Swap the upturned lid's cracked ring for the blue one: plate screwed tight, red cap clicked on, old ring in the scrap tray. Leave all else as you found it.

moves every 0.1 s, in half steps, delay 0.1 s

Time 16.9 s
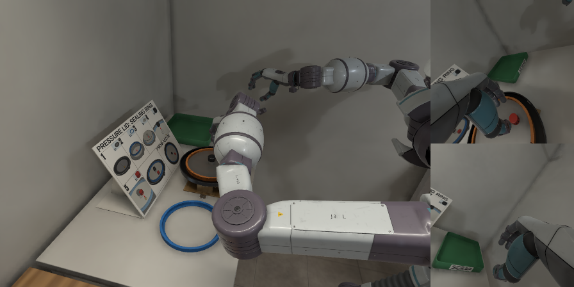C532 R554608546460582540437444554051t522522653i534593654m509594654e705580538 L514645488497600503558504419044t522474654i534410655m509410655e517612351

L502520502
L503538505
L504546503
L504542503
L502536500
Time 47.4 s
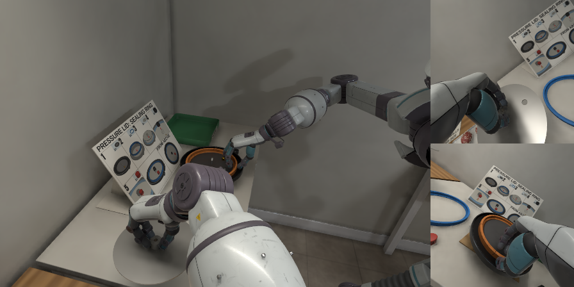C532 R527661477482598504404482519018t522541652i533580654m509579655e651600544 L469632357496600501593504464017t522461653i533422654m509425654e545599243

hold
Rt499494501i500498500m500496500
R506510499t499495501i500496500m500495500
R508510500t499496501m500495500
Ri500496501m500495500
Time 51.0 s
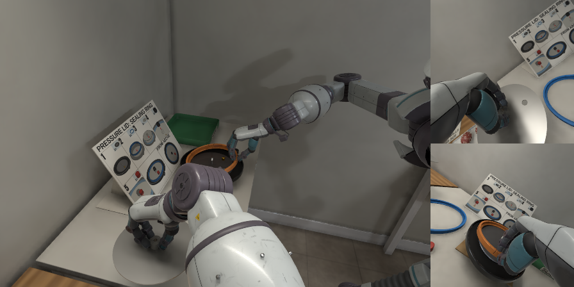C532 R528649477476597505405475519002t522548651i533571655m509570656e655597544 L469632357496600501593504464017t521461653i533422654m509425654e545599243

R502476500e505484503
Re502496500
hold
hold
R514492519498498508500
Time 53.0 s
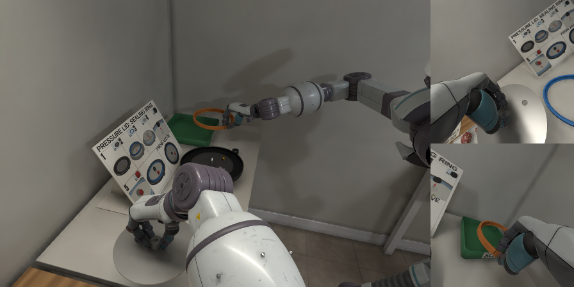C532 R515653551470591529443458571002t522548651i533571655m509570656e661598545 L469632357496600501593504464017t521462653i533422654m509425654e544599243

R397506545497502495500e406520491
R396508540495500495500e405520487 L500498498502500500500
R401514535495500497500e405514485
R412522531496500497500
R443532519
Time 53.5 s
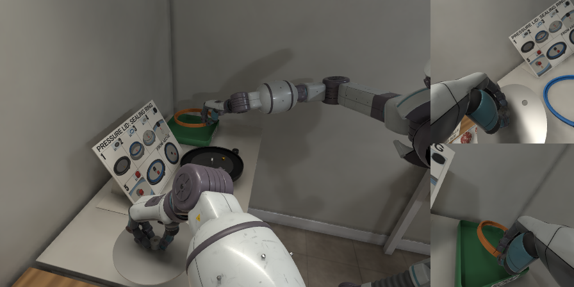C532 R492657560475594524442465574002t522548651i533571655m509570656e637602541 L469633357496600502593504464017t521462653i533422654m509425654e545599243

R476536505
R496526499
hold
hold
L500500500
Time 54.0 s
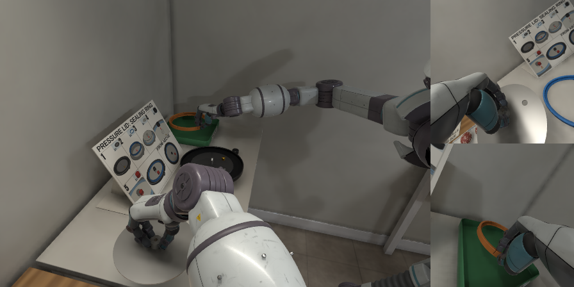C532 R489662561475593525442465573002t522548651i533571655m509570656e634605540 L469632357496600502593504464017t521462653i533422654m509425654e545599243

hold
hold
R506508491502506500500
R511520484502510500500
R509540487502508500500
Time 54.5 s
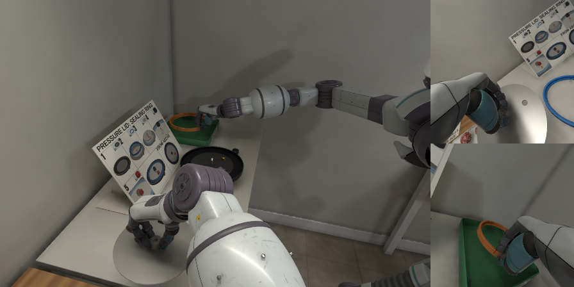C532 R491665559476593526445464576002t522548651i533571655m509570656e633606539 L469632357496600502593504464017t521462653i533422654m509425654e545599243

R503550496e491516494
R500548500e491512494
R500536502500500500500
R500528500498500500500 Lt503479494m499508497
R500520498
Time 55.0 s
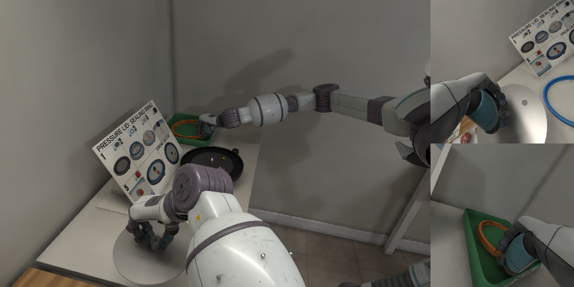C532 R491675559476593526446465576002t522548651i533570655m509570656e631610538 L469632357496600502593504464017t521462653i533422654m509425654e545599243

R502512500
hold
R500510500498500498500
hold
hold
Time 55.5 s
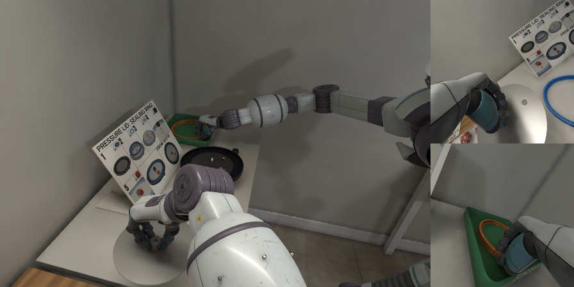C532 R491676559476594526446465576002t522549650i533571655m509571656e631610538 L469632357496600502593504464017t521461653i533422654m508426654e545599243

Rt505522491i498484494m499489495
R502510500498502500500t502507497i499495498m500496498
Rt500499500i499500500m500501500
R500510500500498498500i499500500
Ri500500499
Rt500498500i500500499m500500499
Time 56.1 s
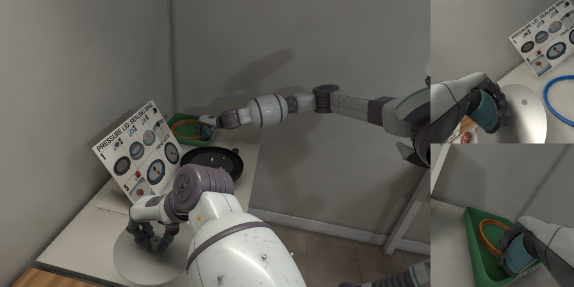C532 R491676559477594526445465576005t522548650i533574656m509573657e631610538 L469632357496600502593504464017t521461653i533422654m508426654e545599243

Rt500495500i500502499m500502499
Rt500489502i500506500m499508499
Rt499484503i500507499m499509498
Rt499481505i501504500m500505499
R502504498t499480505
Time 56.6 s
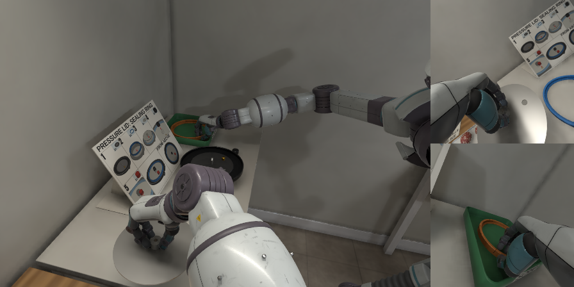C532 R490675559476594526446465576017t523543650i533580655m509581654e631610538 L469632357496600502593504464017t521461653i533422654m508426654e545599243

R502486498t498479505i501499500m500498500
R502464498t498480504i500499500
R505438495t498486502m500499500e508470510
R513420488504498503500t500504500
R535422470507492506500t501511499
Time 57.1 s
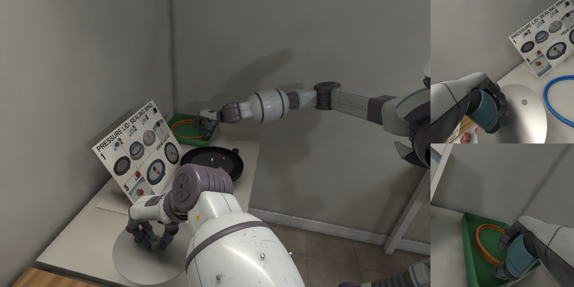C532 R492661557475593527445463575034t521526655i534580655m509580654e634605540 L469632357496600502593504464017t521461653i533422654m508426654e545599243

R555436450509486506500t501513499
R570448439511482508500t500508499
R573456431511480508500t500504499e585474515
R572462427511480508500e583472513
R569464422511480508500
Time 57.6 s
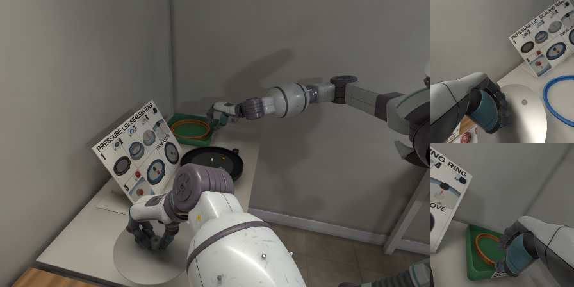C532 R509648542464588531438452562023t521536653i534579655m509580654e655599544 L469632357496600502593504464017t521461653i533422654m508426654e545599243

R563472413511478506500
R552476406509478506500
R539486400505478505500
R525494395504478503500
R510500392502478500500e486504499
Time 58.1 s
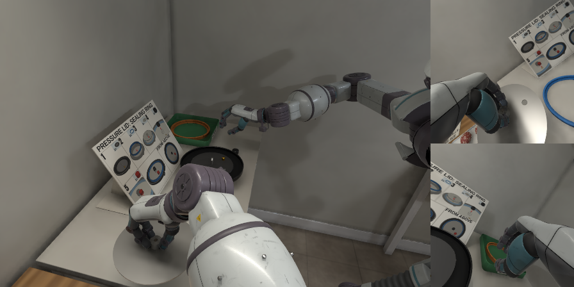C532 R521642516453583530430444544023t521536653i534579655m509580654e666598545 L469632357496600502593504464017t521461653i533422654m508426654e545599243

R499506392500480498500e469506500
R495510393498480498500e462512498
R493512394498480498500
R491512394498480498500
R491512394498482498500
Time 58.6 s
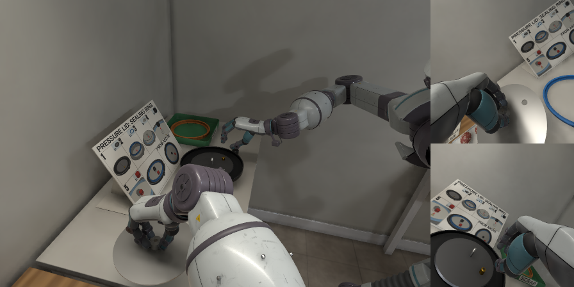C532 R519645484449584520422445529023t521536653i534579655m509580654e655602544 L469632357496600502593504464017t521461653i533422654m508426654e545599243

R491516394497480495500e439522490
R491518394497478493500e439516490
R490520396498478491500e434518485
R490524398498476487500e430516482 Lt502480494i498514495
R488528400499474484500e428512481
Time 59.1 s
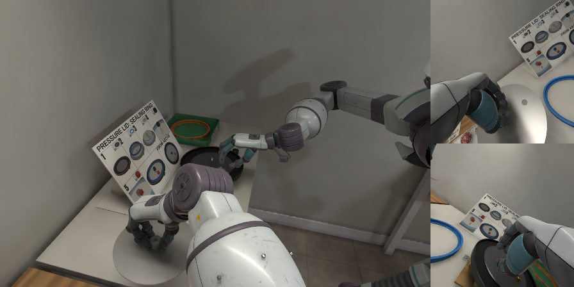C532 R517651457453588510414452515023t521536653i534579655m509580654e637608540 L469632357496600502593504464017t521461653i533422654m508426654e545599243

R487530402498472479500e427508477
R487534403498472477500e426504475
R488536406499472475500e422500472
R488536408499472475500e422498470
R487536412497472477500e427496469
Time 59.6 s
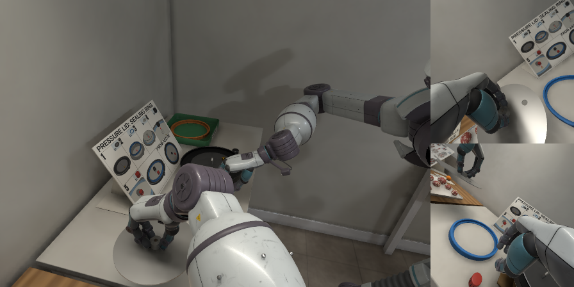C532 R514660431471596500405471492023t521536653i534579655m509580654e616609532 L469632357496600502593504464017t521462653i533423654m508426654e545599243

R490528431498478481500
R494520450499484485500
R497508473
R500502492498496498500
hold
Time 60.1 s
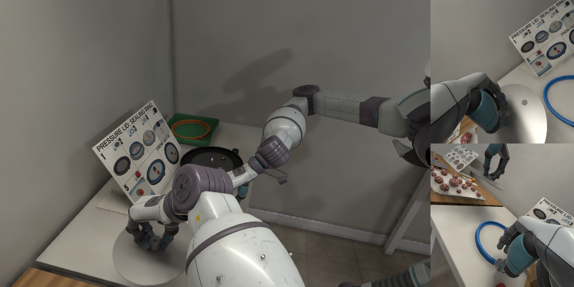C532 R513665419482598497404482480023t521536653i534579655m509580654e606609527 L469632357496600502593504464017t521462653i533423654m508426654e545599243

hold
R497522504
R493542505
R493544505e503520496
R498536502e501514496
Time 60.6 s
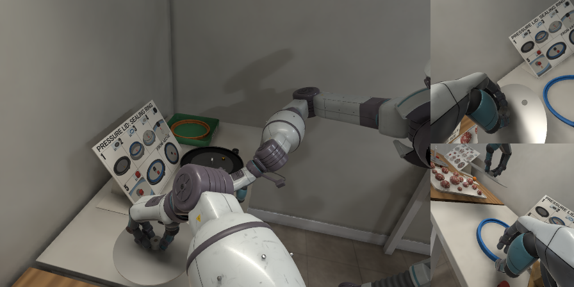C532 R512672419482598496404482479023t521536653i534579655m509580654e606612527 L469632357496600502593504464017t521462653i533423654m508426654e545599243

R500532500
R500528500
R500516500
hold
hold
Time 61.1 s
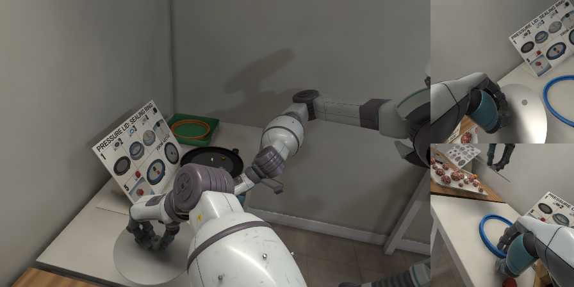C532 R512676419482598496404482479021t521538653i534579655m509580654e607614526 L469632357496600502593504464017t521462653i533423654m508426654e545599243

hold
R496508499500502500500t500499501i500498500m500498500
Rt500502501i500494500m500495500
R496506501t500503500m500495500
R498508502t501505500i500494500m500495500
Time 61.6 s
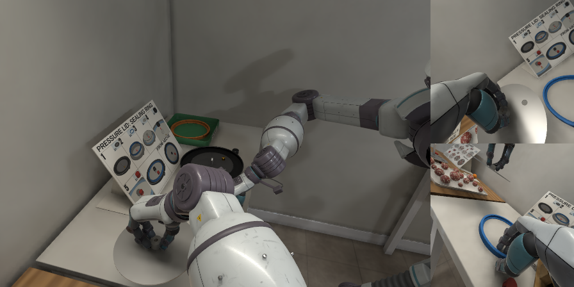C532 R512676419483598496404482480017t521538654i534575655m509576655e606614526 L469632357496600502593504464017t521462653i533423654m508426654e545599243

Rt501506500i500499500m500499500
Rm500501500
Rt500505500
Rt500505500
Rt500505500
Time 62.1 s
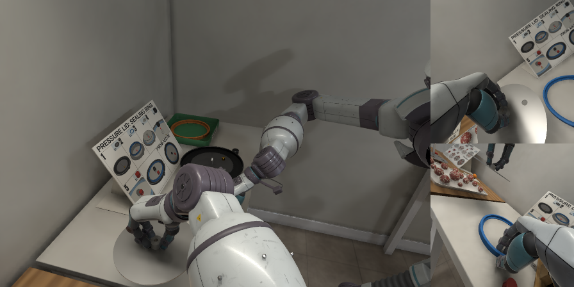C532 R512676419482598496404482480009t521546653i534575655m509576655e606615526 L469632357496600502593504464017t521462653i533423654m508426654e545599243

Rt500505500
Rt500505500
Rt501513495i499491497m499493497
Rt503526488i497484494m499486494
Rt505536481i496479492m499482491
hold
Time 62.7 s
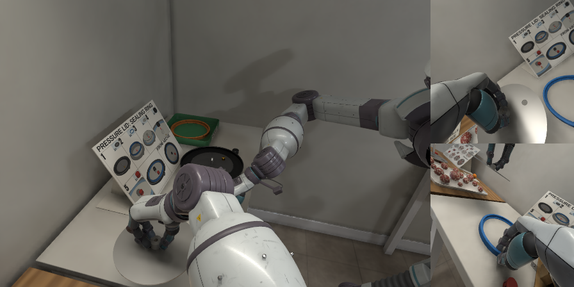C532 R512677419482598496404482480003t521550653i533573654m509573654e606615526 L469632357496600502593504464017t521462653i533423654m508426654e545599243

hold
Rt507534483
hold
Rt508534483
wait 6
R500492500
R500478500
R502460500
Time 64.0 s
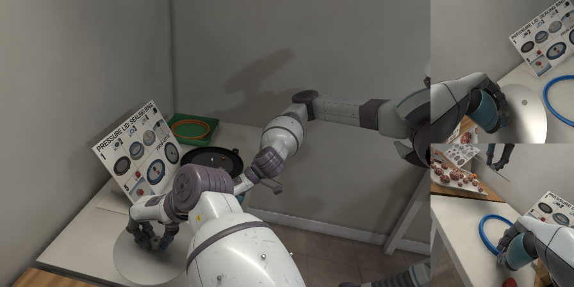C532 R511674419482598496404482480002t522551652i533573655m510573653e606614526 L469632357496600502593504464017t521462653i533423654m508426654e545599243

R502446502e496466507
R500424502e492452509
R502406502e494446509
R507404518500502500500e511448516
R512414539500508500500e528448524
